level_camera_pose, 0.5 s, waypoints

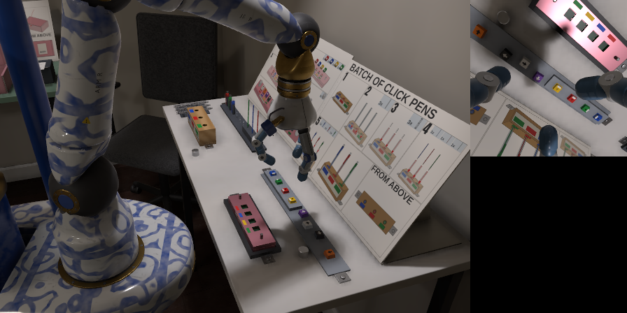R 100 436 697, -1 100 -1, -45 1 89, 60, tips 0 -46 146, 30 17 136, -30 17 136. Camera 596, -1 52 86, 100 2 0
R525609424499600499455501589060t500500500i500500500m500500500

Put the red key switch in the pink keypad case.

R528628446499600500441500581030t500521486i487494496m513494496
